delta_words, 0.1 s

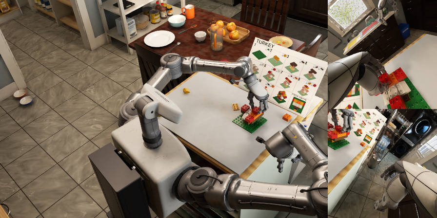R 373 1135 866, 0 100 0, 80 0 60, 74, tips 11 6 134, 25 96 135, 7 96 135, -11 43 71. L 326 1170 1235, -1 100 0, -65 -1 76, 26, tips 15 -29 134, 25 -71 136, 7 -71 135, -11 -46 60. Base. Camera 1291, -8 67 74, 99 11 0

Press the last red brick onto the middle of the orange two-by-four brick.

R right 0 tipaway 0 open 1t500500500i500500500m500499500r500500500 L right 1 down 2 close 15t503473491i498513496m499513495r500500500 B500500500
